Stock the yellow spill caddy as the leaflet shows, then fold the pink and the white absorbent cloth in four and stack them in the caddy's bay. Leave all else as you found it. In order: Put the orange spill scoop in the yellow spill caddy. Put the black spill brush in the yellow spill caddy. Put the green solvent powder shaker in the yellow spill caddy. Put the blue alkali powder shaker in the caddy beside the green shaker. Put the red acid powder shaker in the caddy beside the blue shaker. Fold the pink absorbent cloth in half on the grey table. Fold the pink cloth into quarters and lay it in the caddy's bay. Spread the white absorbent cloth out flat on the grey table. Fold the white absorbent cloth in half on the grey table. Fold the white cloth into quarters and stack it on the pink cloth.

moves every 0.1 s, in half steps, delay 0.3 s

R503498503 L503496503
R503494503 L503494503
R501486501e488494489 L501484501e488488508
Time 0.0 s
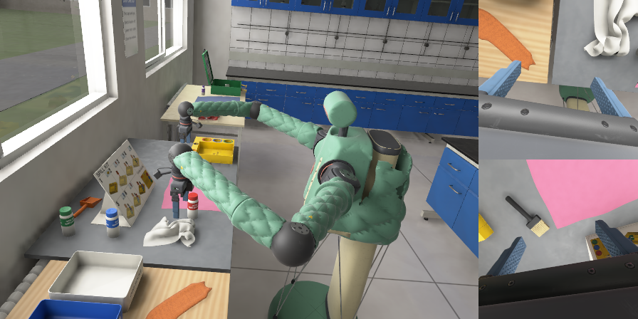C525 R438688693500600500487500401110e540647767 L460677518500600500513500599110e551641432

R503472500e488480489 L501472501e488474508
R503460500e490468491 L504458501e488464508
R504450501e490464491 L504448501e486460509
R503452503e488468489 L503452503e486462509
R503462503e488472489 L503462503e485466508
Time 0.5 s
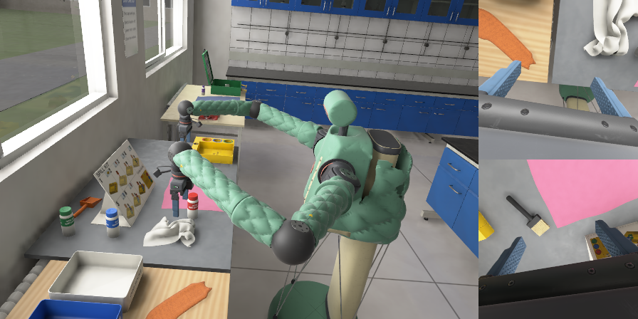C525 R438685693500600500487500401110e540643767 L460674518500600500513500599110e551636432

R501462501e488468489 L503460503e486462506
R501454501e490460491 L501452501e488454508
R503452503e490462491 L503452503e486458509
R503462503e490470491 L504460501e486464509
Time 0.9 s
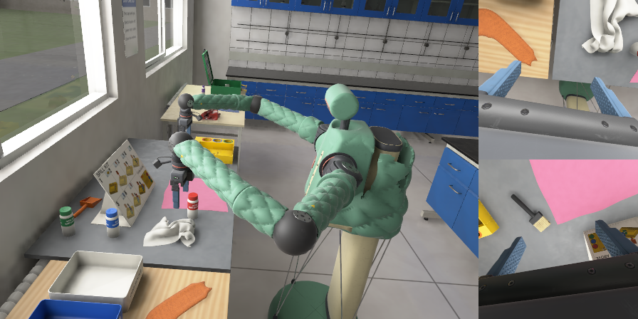C525 R438676693500600500487500401110e540635767 L460665518500600500513500599110e551629432

R503462503e488472489 L503462503e485466508
R501460501e488466489 L501458501e485460508
R501454501e490460491 L501454501e486454509
R504458501e488464489 L503456503e488458508
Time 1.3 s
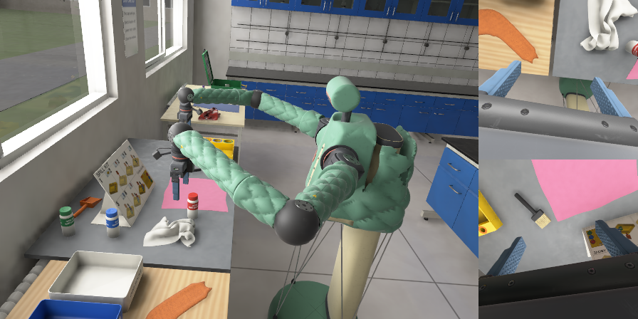C525 R438668693500600500487500401110e540627767 L460657518500600500513500599110e551621432

R504460501e490470491 L503460503e486462509
R503462503e488472489 L503460503e485464508
R503458503e488466489 L503458503e485460508
R503454503e488460489 L503452503e485456508
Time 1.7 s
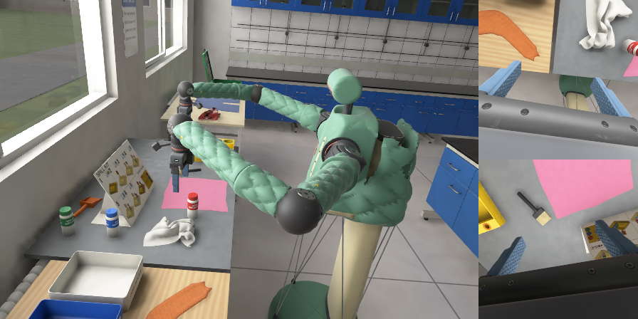C525 R438659693500600500487500401110e541618767 L460648518500600500513500599110e551612432

R503448500e488456489 L504448501e486452509
R504454501e488462489 L504452501e488456508
R504462501e488468489 L504462501e486460509
R503474503e488474489 L503472503e485466508
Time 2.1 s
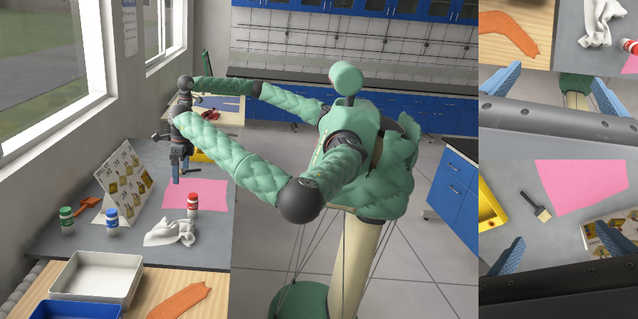C525 R438651693500600500487500401110e541609767 L460640518500600500513500599110e551603432

R501486501e488486489 L503484503e485478508
hold
hold
R503496503
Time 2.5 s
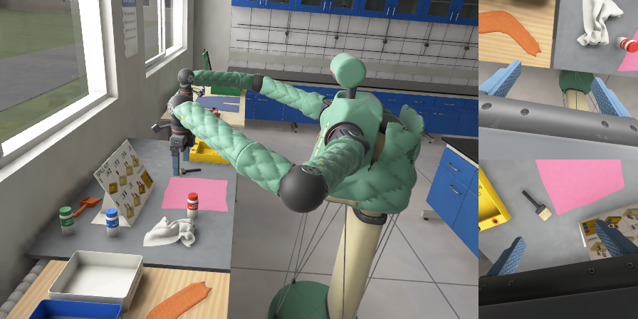C525 R438644693500600500487500401110e541603767 L460633518500600500513500599110e551597432

hold
L503494503
L481494512500504500500
L453496525500512500500
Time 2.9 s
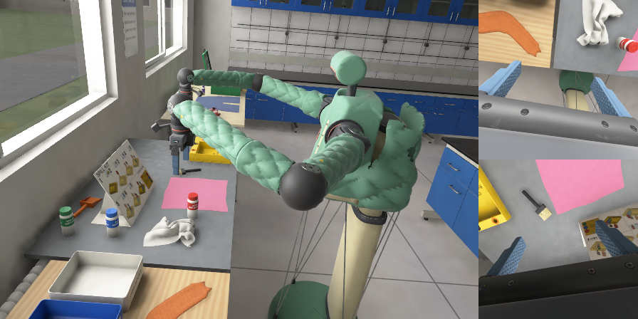C525 R438644693500600500487500401110e541603767 L460633518500600500513500599110e551597432

L421498539500518500500
L399496548499522501500e404480572
L386496553499524501500e400476582
L385494554500524503500
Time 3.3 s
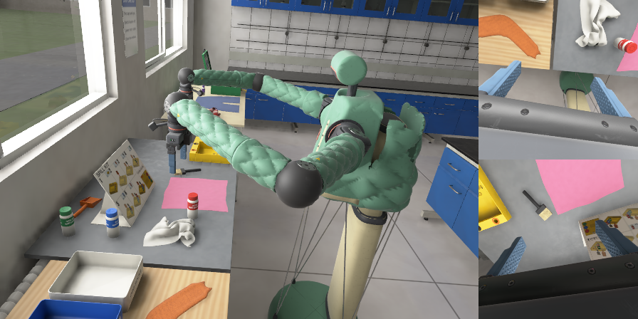C525 R438644693500600500487500401110e541603767 L451633522501600500520500598110e543595437

L386494553500522503500
L388494552500522503500e401494602
L385494554499524501500e403492612
L385496554499524501500e409494617
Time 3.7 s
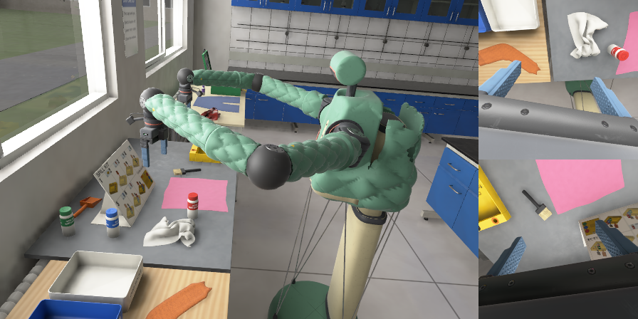C525 R438644693500600500487500401110e541603767 L426633532501600500536500593110e525592452

L382496557500524503500e406500629
L382496555500522503500e410506637
L382496555500522503500e416508648
L386494553500524503500e419510662
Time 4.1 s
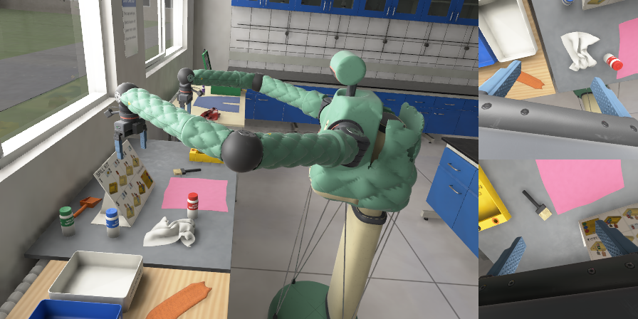C525 R438644693500600500487500401110e541603767 L405633542501600500549500587110e508589473

L395492550500524503500e427512672
L404494545500522503500e434514681
L420496537499518504500
L438496530497514503500
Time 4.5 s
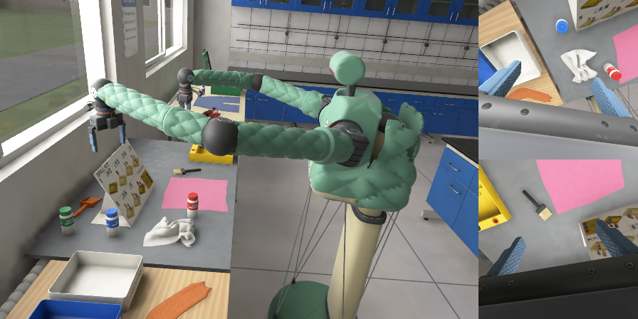C525 R438644693500600500487500401110e541603768 L380633553501600501563499578110e493590500

L454496520499512501500
L478496509
hold
hold
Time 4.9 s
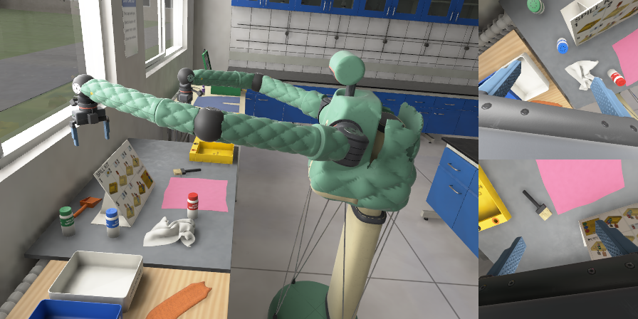C525 R438644693500600500487500401110e541603768 L363633560501600500572499569110e486591527

hold
hold
R501492499 L510494498
R500482500e484492485 L510484501e491502565
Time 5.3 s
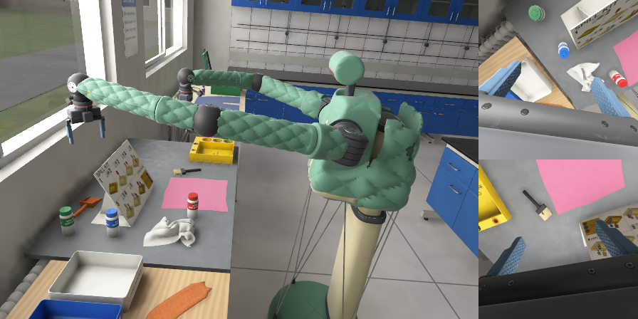C525 R438644693500600500487500401110e541603768 L360633561501600500573500568110e485591531

R501466499e484476485 L511468500e491486563
R504452498e485464486 L511454497e490476567
R506444497e484460485 L511446494e489474574
R504438496e482456484 L511442494e489470580
